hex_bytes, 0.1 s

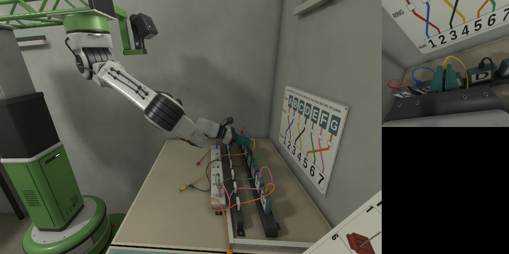R 249 390 768, 92 39 -4, -12 18 -98, 10. Base. Camera 514, -2 36 93, 100 6 0

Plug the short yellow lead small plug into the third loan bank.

8067FF80B800800800FFF800800800
